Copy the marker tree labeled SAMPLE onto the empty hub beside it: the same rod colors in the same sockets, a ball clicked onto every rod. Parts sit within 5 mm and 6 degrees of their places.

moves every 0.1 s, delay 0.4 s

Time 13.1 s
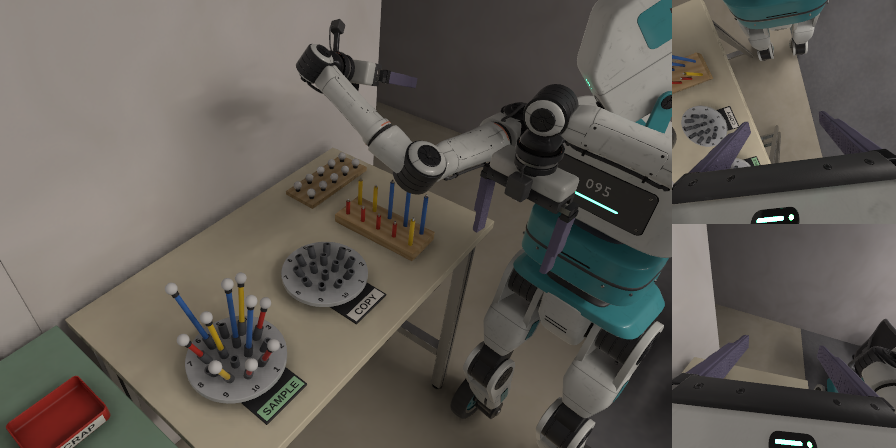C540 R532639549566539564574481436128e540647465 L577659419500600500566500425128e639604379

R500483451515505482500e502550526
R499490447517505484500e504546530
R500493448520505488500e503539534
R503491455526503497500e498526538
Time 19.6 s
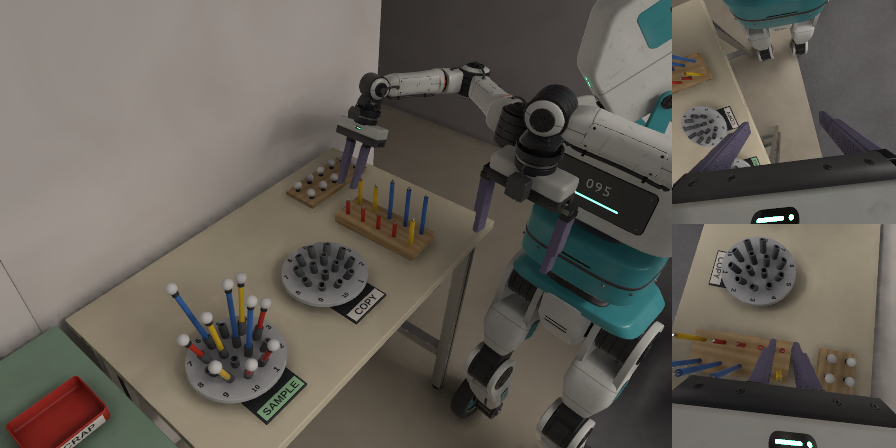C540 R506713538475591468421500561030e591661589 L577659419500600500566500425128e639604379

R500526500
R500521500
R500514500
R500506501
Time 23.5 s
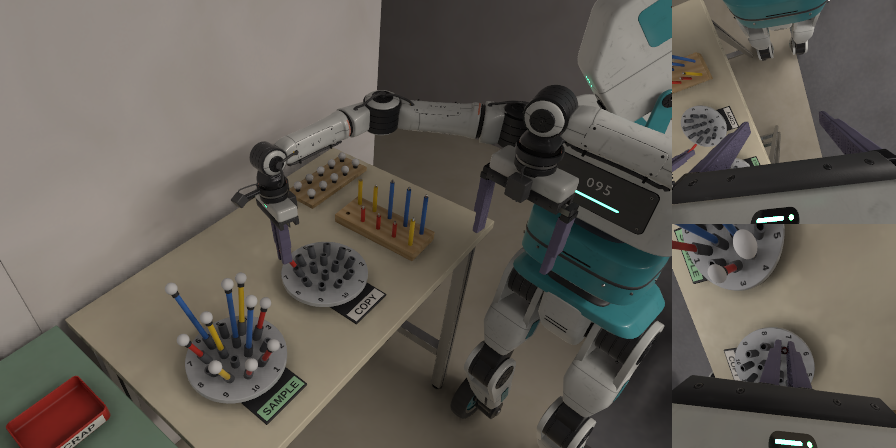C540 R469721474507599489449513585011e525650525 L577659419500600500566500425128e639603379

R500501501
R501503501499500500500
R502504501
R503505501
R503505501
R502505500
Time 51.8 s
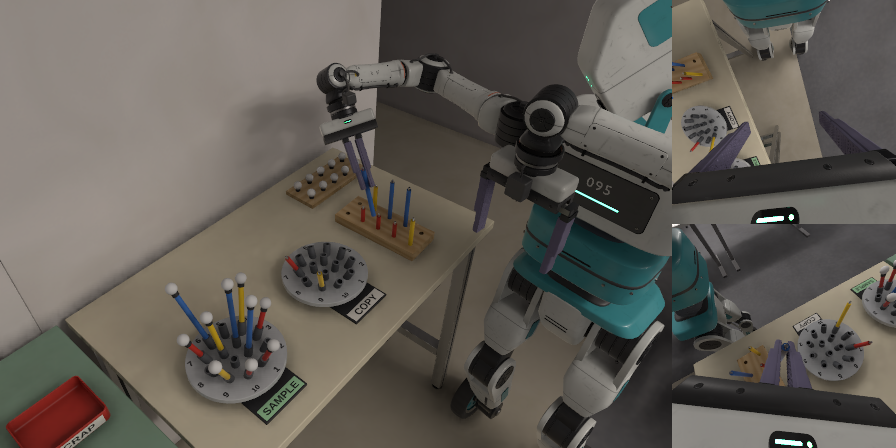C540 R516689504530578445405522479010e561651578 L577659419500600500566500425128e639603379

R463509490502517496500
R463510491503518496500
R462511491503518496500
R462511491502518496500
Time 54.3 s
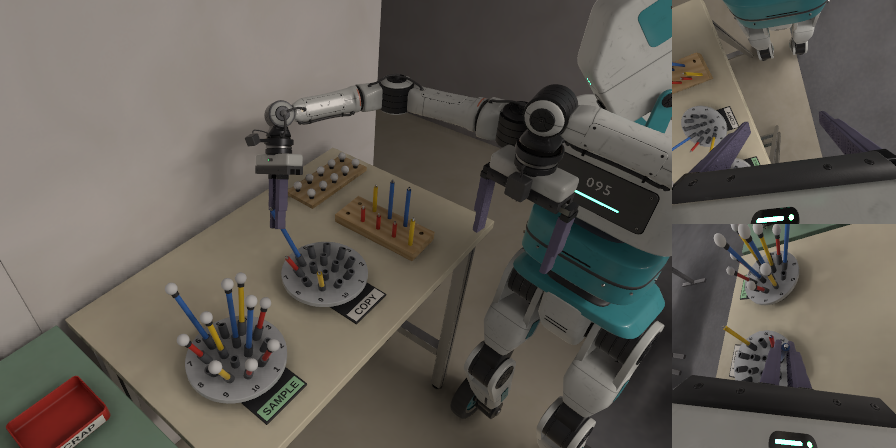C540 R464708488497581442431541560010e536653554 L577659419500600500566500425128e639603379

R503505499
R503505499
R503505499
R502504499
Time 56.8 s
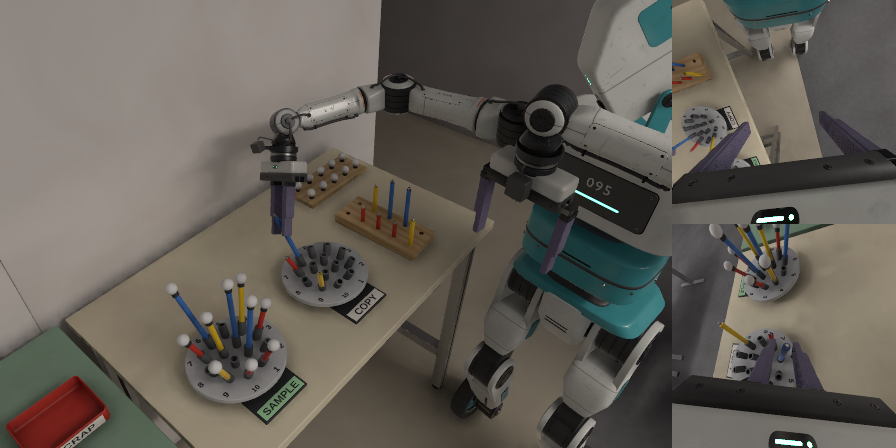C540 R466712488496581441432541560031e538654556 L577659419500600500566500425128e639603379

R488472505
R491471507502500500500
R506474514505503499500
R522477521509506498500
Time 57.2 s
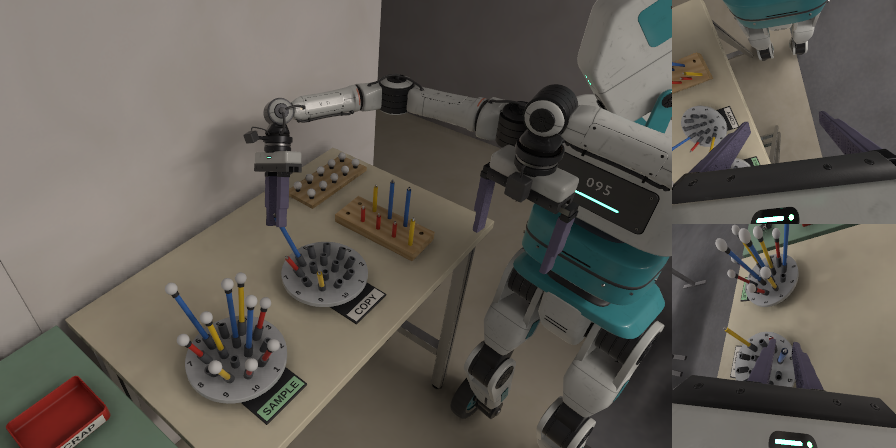C540 R462705489497581441432541560031e536653553 L577659419500600500566500425128e639603379

R534481527511508497500
R539486527511509496500
R542491528512509496500
R543494528512509496500
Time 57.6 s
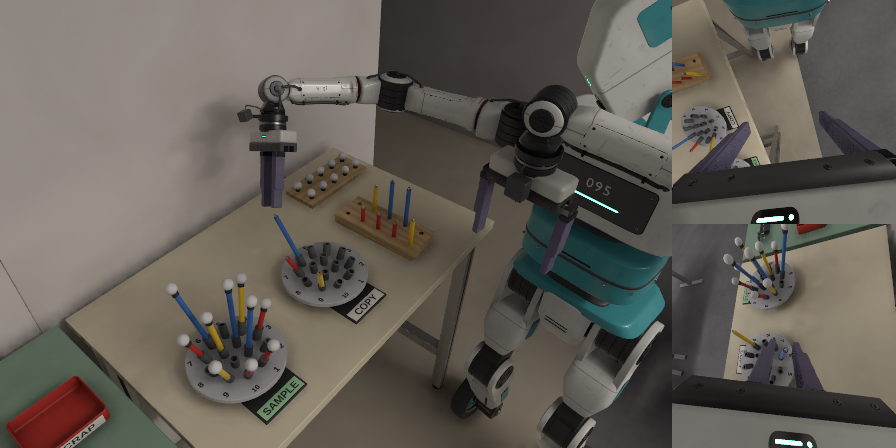C540 R462693494496584446434539565031e534650551 L576659419500600500566500425128e639603379

R544497528512509495500
R544499529513509495500
R544503529513509495500
R544507529512509495500e520506516
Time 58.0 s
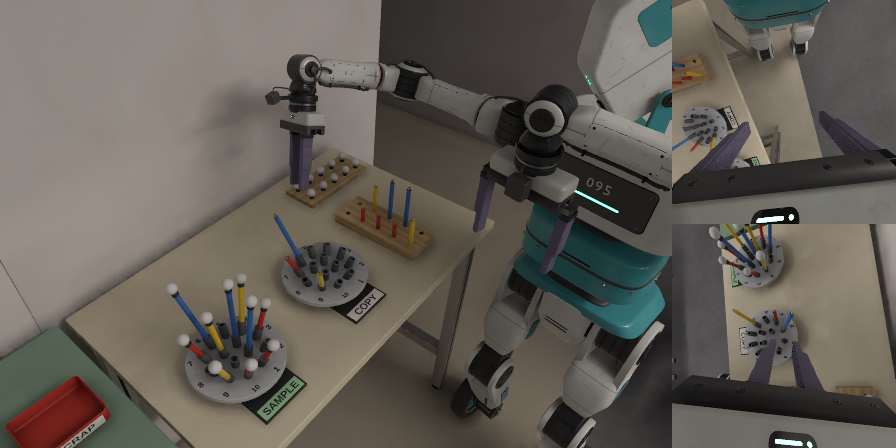C540 R479687506494592462445529579031e544650564 L577659419500600500566500425128e639603379

R544510528512509495500e521508514 Le500502500
R542514527512508495500
R535521522510507495500
R527528517507505496500e522493513
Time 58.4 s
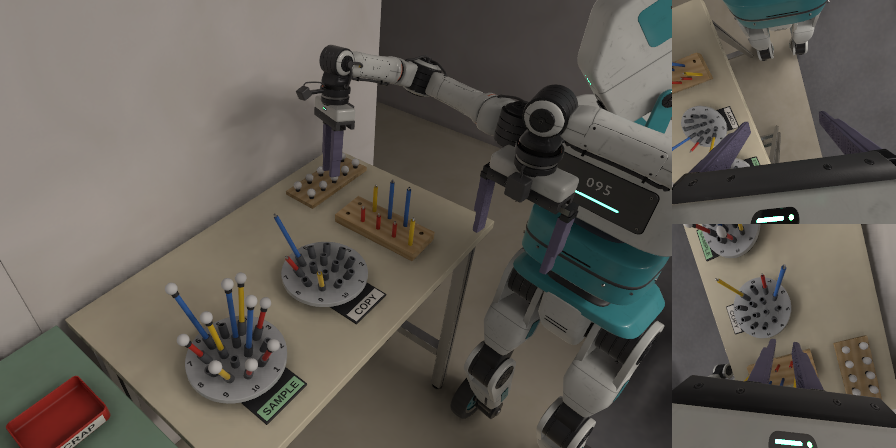C540 R498688519494598481459515590031e554651574 L577659419500600500566500425128e639603379

R516527510504503497500e518490508
R507521505502501499500e510493504
R502512501e505497502
hold
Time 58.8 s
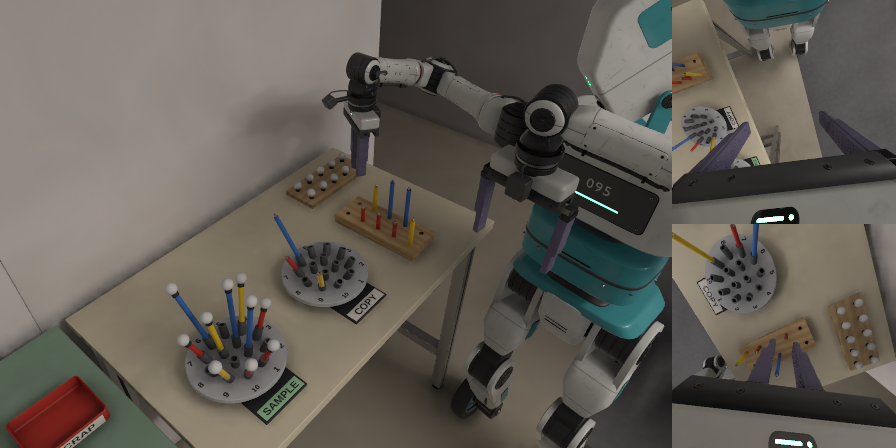C540 R514695529498600497471503596031e564654580 L577659419500600500566500425128e639604379

hold
R500500500
R500502500
R500510500
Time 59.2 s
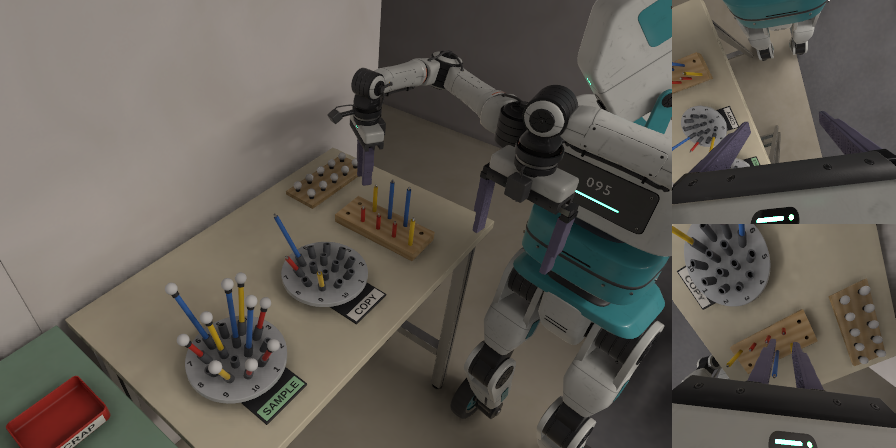C540 R517703531500600500472500596031e570651583 L577659419500600500566500425128e639604379

R500519500
R500529500
R500536500
R500539500
R500538500500500500500e499501500
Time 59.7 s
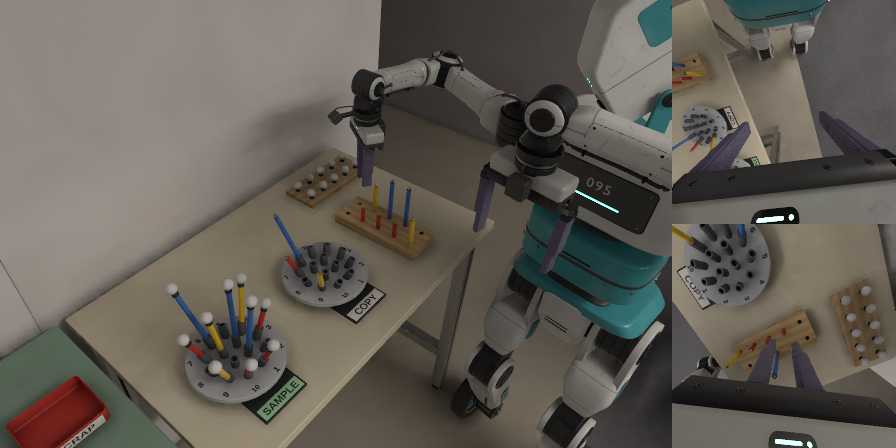C540 R517705531500600500472500596031e570651583 L577659419500600500566500425128e639604379

R500534500e497503499
R500529500
R500523500
R500518500
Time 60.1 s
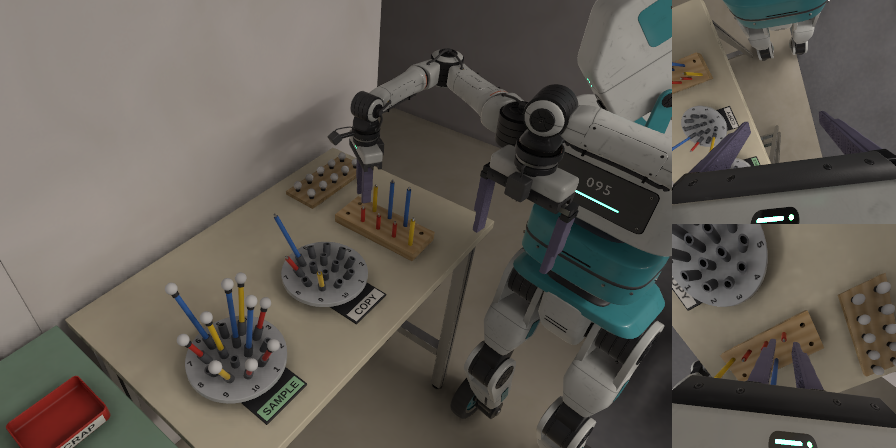C540 R517719531500600500472500596031e571649584 L577659419500600500566500425128e639604379

R500510500
hold
hold
R500500500500500500470
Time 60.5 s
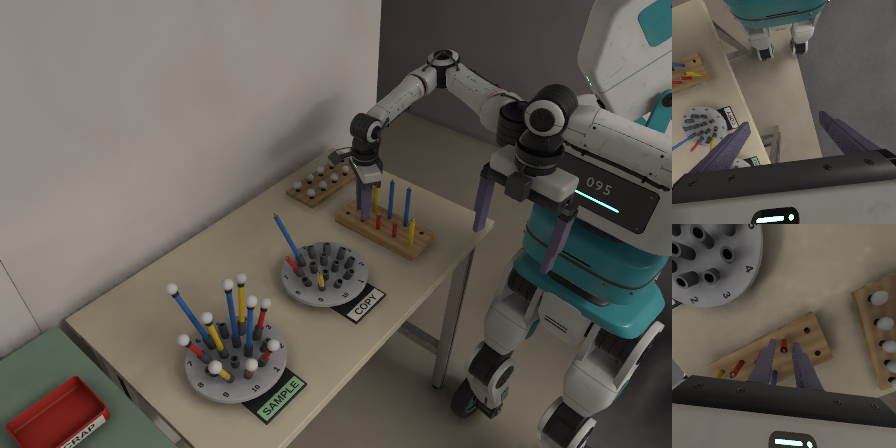C540 R517733531500600500472500596031e569650583 L577659419500600500566500425128e639603379

hold
hold
hold
hold
hold
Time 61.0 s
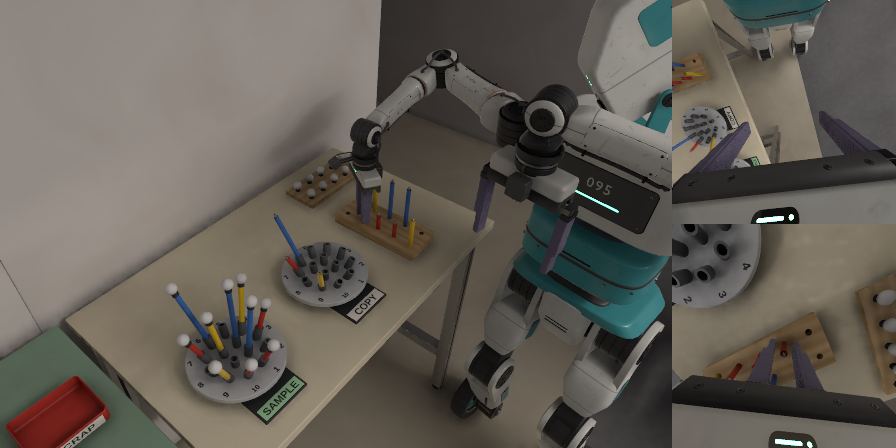C540 R517735531500600500472500596031e569650583 L577659419500600500566500425128e639604379

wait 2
R500489500
R500478499
R499469498
R497466494501501501500
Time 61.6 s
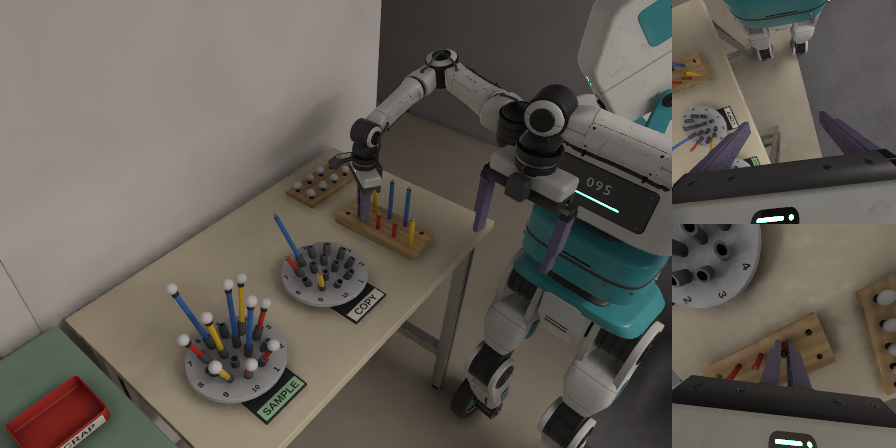C540 R517735531500600500472500596011e569650583 L577659419500600500566500425128e639604379

R492467483503503502500
R486471471505504503500
R481478462505505504500
R479485458506506505500
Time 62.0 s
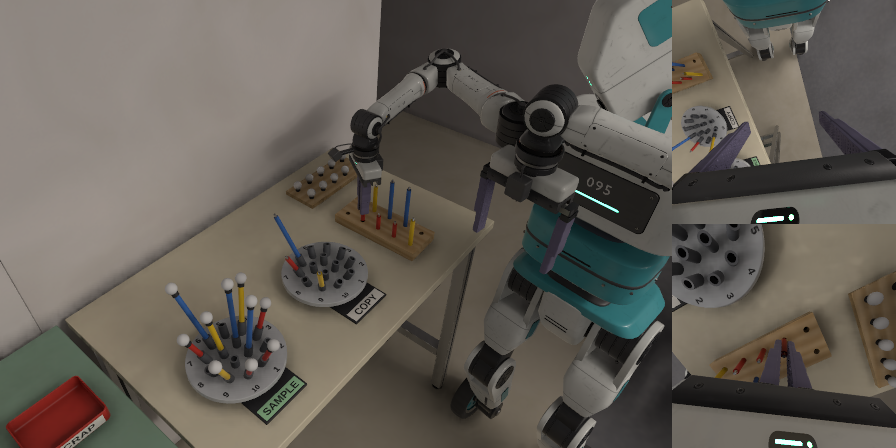C540 R517727531500600500472500596011e570649583 L577659419500600500566500425128e639604379

R481490456506506506500
R483492455506506506500
R486495454506507506500
R490498453506507506500e463502452
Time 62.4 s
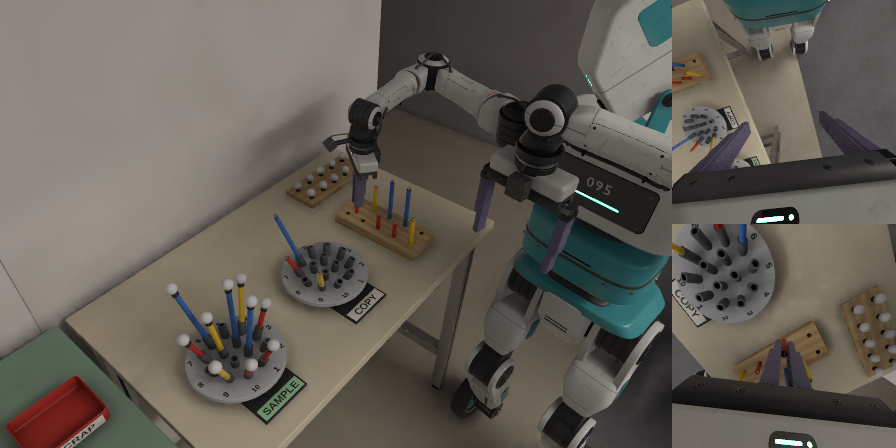C540 R511714520495600506478494597011e559650577 L577659419500600500566500425128e639603379

R494502453507506506500e468501450
R496505453507506506500e473502447
R499508453506506506500e478504445
R503510453505505506500e483500444
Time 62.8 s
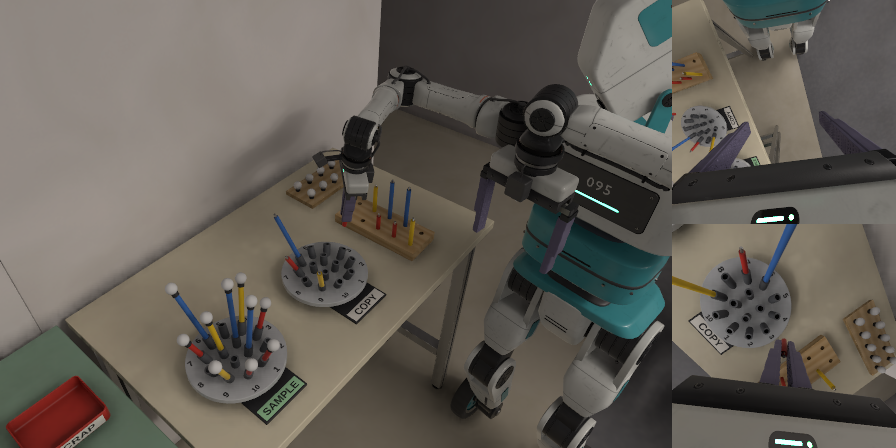C540 R504710500488598516489483598011e540652559 L577659419500600500566500425128e639603379

R505511455505505506500e488491445 Le500500500
R504511459505505505500e493485448 Le499500500
R501513474503504503500e497490463
R498515488501502502500e500497483 Le501499500
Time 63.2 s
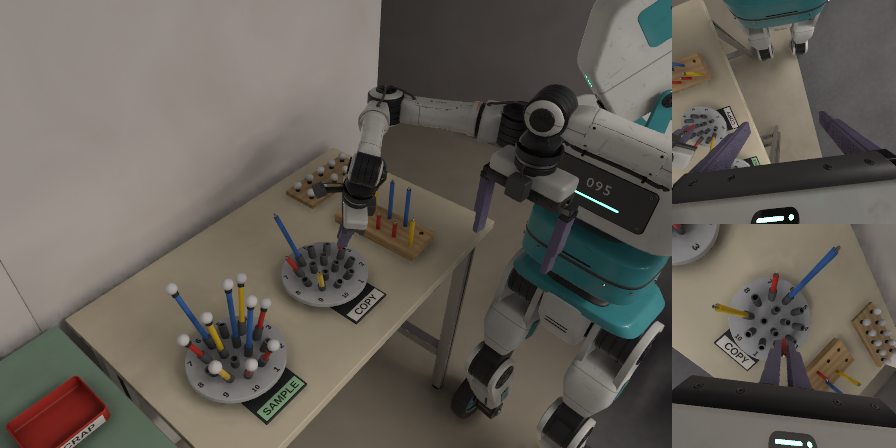C540 R502712479482595527500472596011e527653535 L577659419500600500566500425128e639604379

R498511498
hold
hold
hold
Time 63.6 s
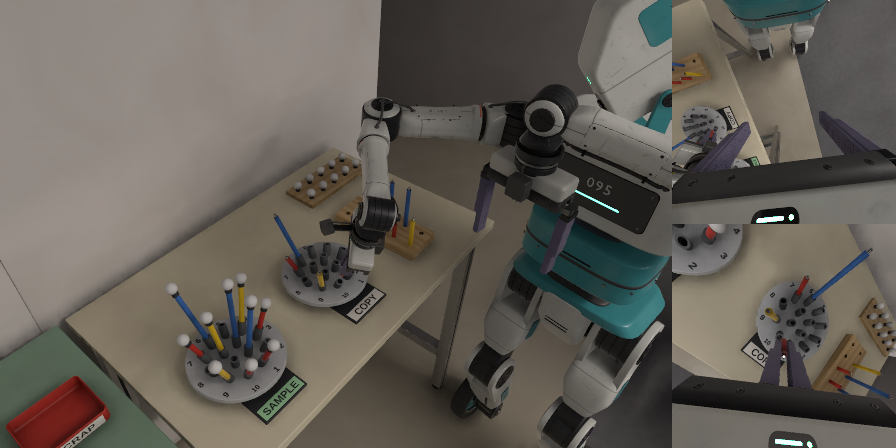C540 R504717462478591536510465593011e524649513 L577659419500600500566500425128e639603379

R500501500
R499503501
R499504501
R499504502
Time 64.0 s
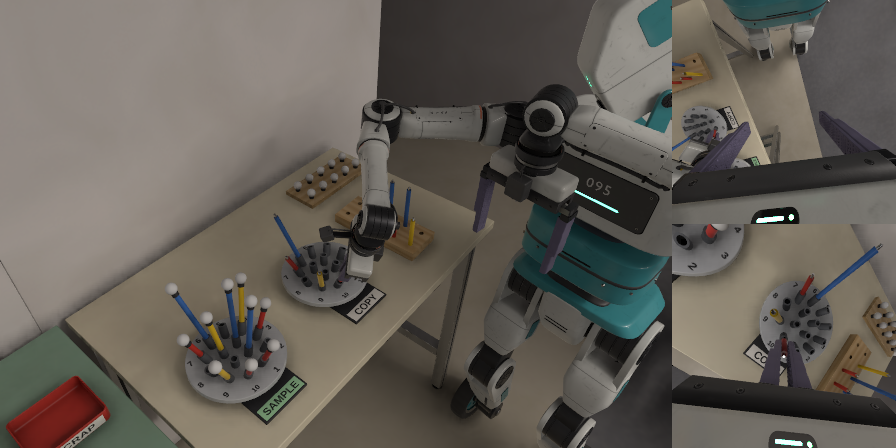C540 R504720462477591536510466593011e524649512 L577659419500600500566500425128e639603379

R499505502
R499505502
R499505502
R499506503
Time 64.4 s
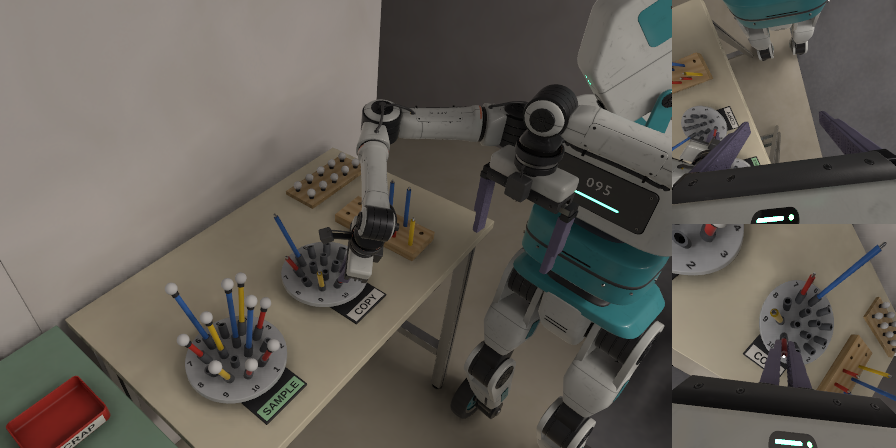C540 R503722462478591536510465593011e524650512 L577659419500600500566500425128e639603379

R499506502
R499505502
R499505502
R499506502
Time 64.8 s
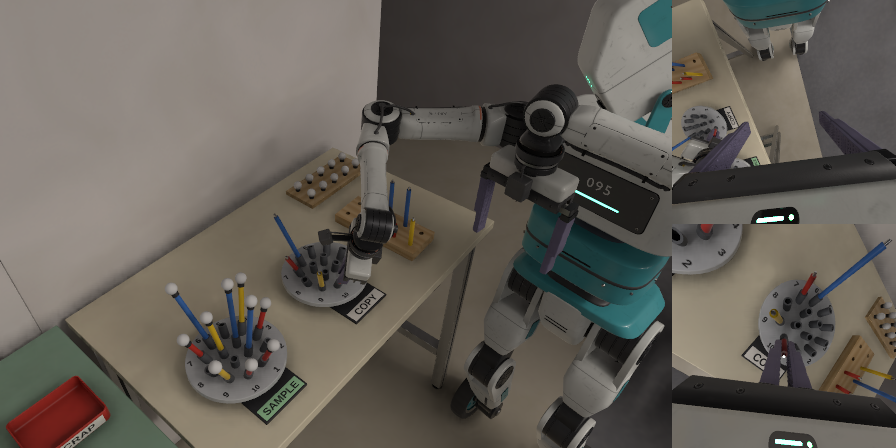C540 R503723463477590536510465593011e524651513 L577659419500600500566500425128e639603379

R499506502
R499505502
R499504502
hold
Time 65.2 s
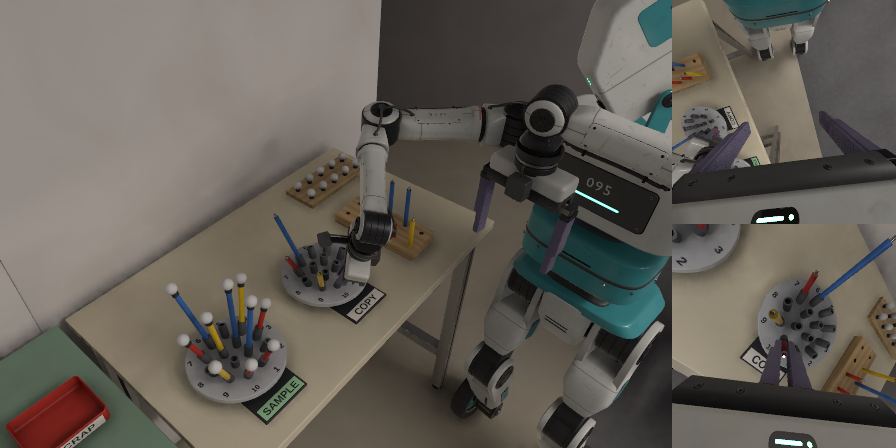C540 R502726464477590536510465593011e524651513 L577659419500600500566500425128e639603379

hold
hold
R499500500
hold
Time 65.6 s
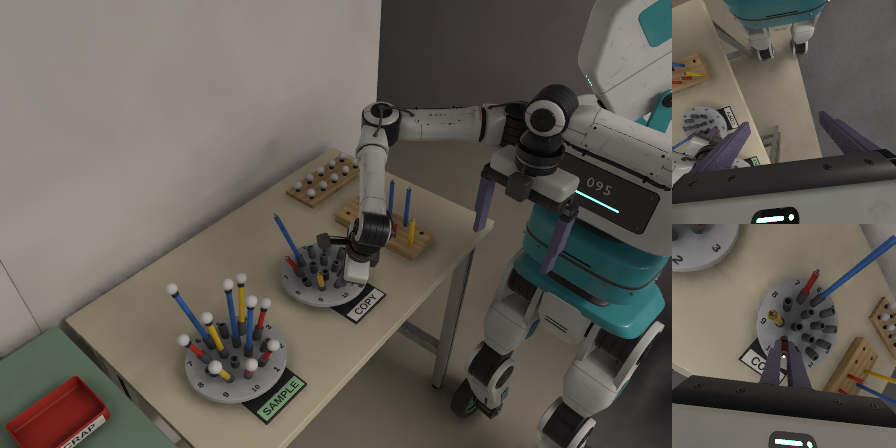C540 R502727465477590536510466593011e524652514 L577659419500600500566500425128e639603379

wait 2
R500501500500500501519
hold
R500501500500500500500
hold
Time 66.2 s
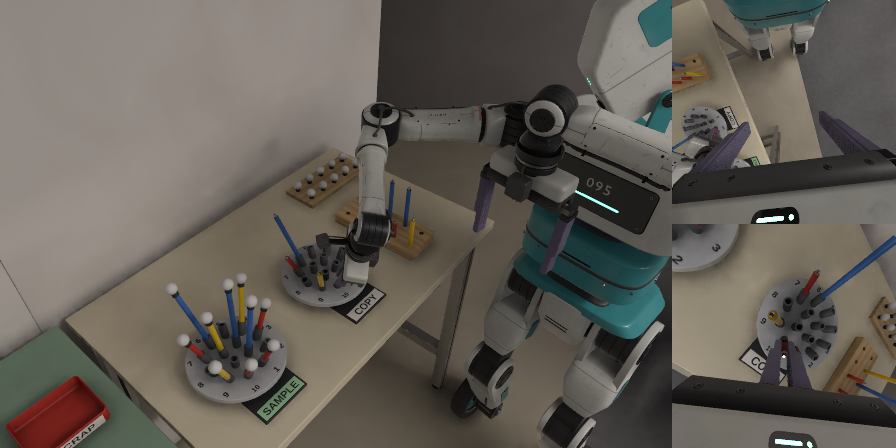C540 R502727464478591536510465593011e524652514 L577659419500600500566500425128e639603379

hold
hold
R500497499
R503490497
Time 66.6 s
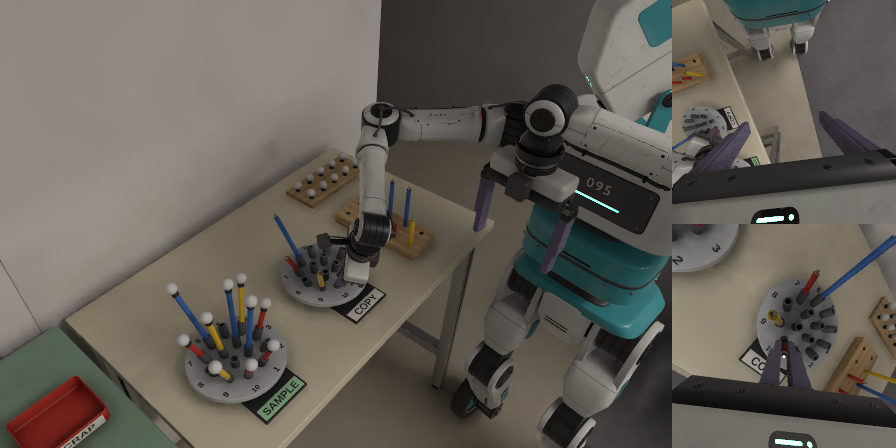C540 R502727464477590536511465593014e524652514 L577659419500600500566500425128e639603379

R505482493
R506476490
R508472490e501483493
R513468492499501498500
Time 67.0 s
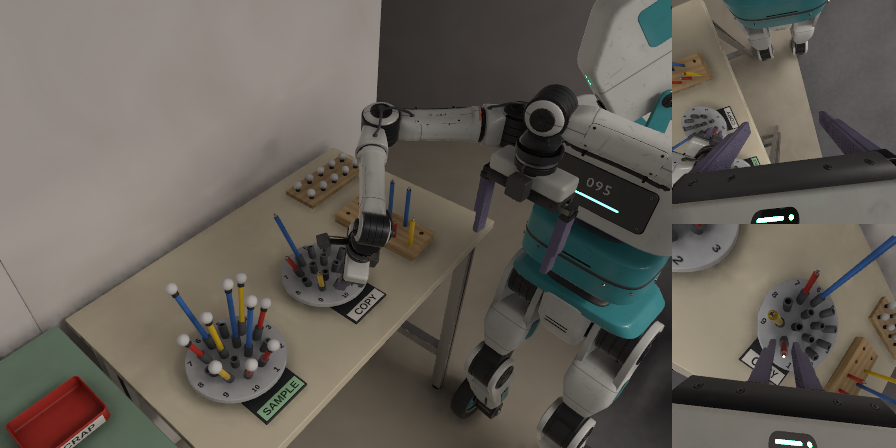C540 R502726464477590536511465593030e524652514 L577659419500600500566500425128e639603379

R518467500497503496500
R525475515494505492500
R530485528491506489500
R531491534490507488500
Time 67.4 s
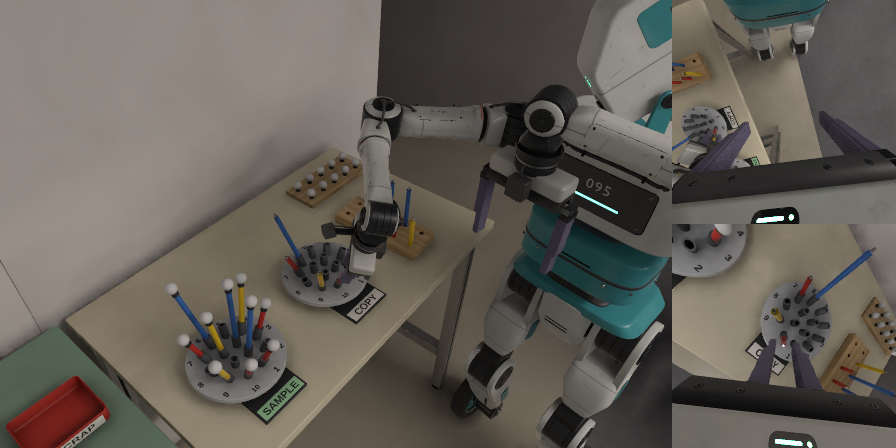C540 R505716460477591536511466593030e524647511 L577659419500600500566500425128e639604379

R531494535490508487500
R532495535490508487500
R532495536491507487500
R531494536491507487500e526506552
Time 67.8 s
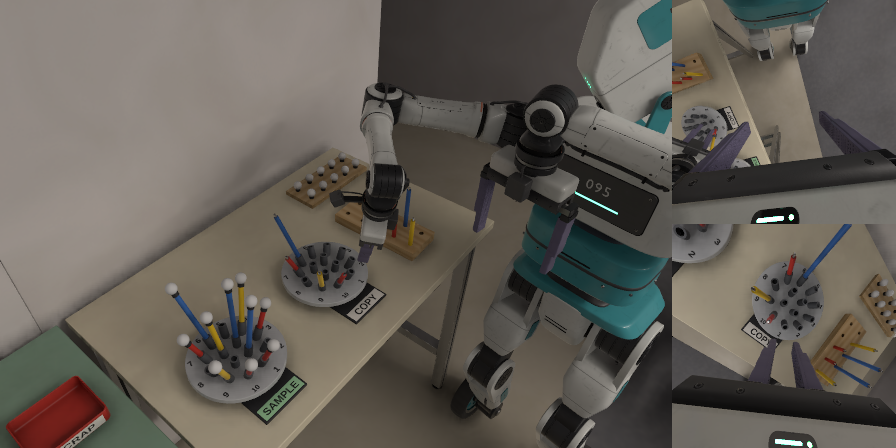C540 R516706468491596527514475596030e525644522 L577659419500600500566500425128e639604379

R531494535490507487500
R531494535490508487500
R530493535491507487500
R529492533491507487500
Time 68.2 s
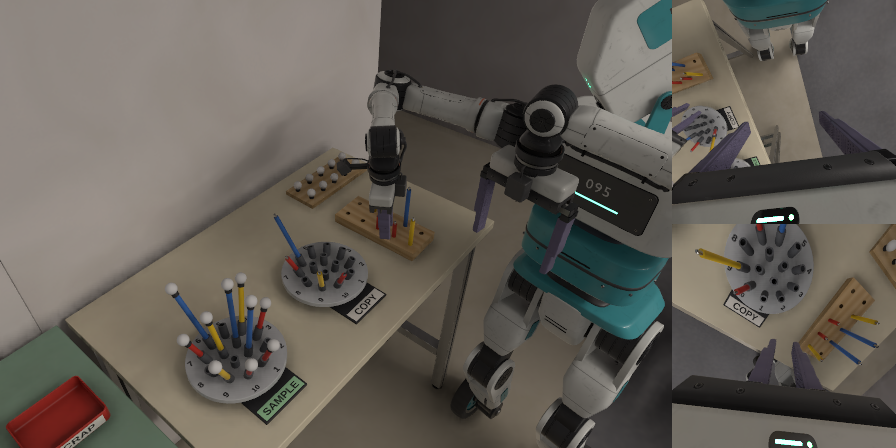C540 R530703484511599512520486597030e532647546 L577659419500600500566500425128e639604379

R526496529492506489500
R518505520494504492500e531511520
R509510511497502495500e518506512
R503507504e506502503
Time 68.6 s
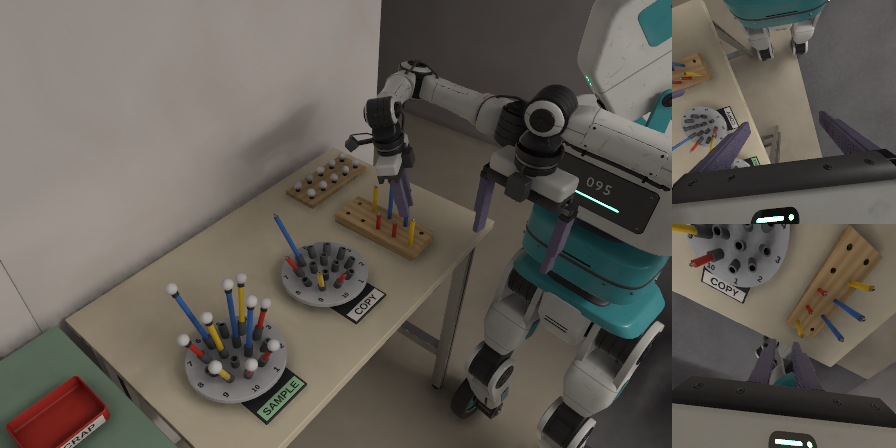C540 R543700499529596495529496596030e548651568 L577659419500600500566500425128e639603379

hold
hold
hold
R500511501
